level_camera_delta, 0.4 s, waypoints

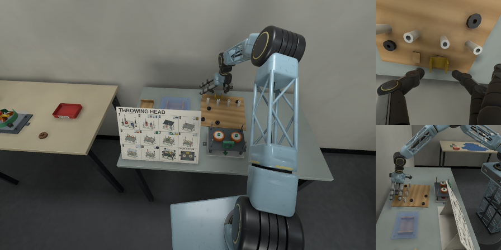R 217 816 943, 0 98 20, -100 0 1, 66, tips 0 -46 176, 30 125 157, 0 43 178, -30 125 157. Base. Camera 1714, 0 79 62, 100 0 0

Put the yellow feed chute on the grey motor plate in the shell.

R501521499500501500490t500506500i500499501m500491499r500498501
